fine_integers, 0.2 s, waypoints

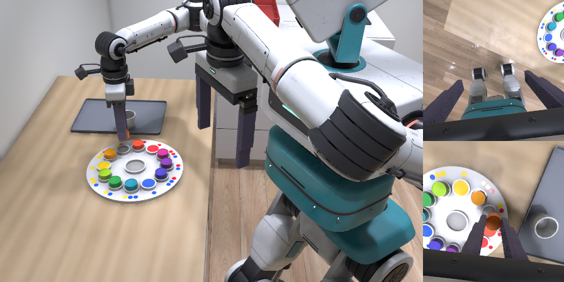R 361 -467 72, -1 0 -100, -40 -92 0, 30. L 304 -30 302, 0 0 -100, 0 -100 0, 128. Base. Camera 660 530 790, -41 -69 -59, -87 50 2
36070,-46724,7225,30745,-6415,-115,3043,30409,-2996,30163,31405,24,26,12800,0,0,0

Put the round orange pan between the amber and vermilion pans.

37017,-45885,6225,30952,-5477,74,2045,30342,-2995,30148,31401,27,8,12800,-24,3,-4
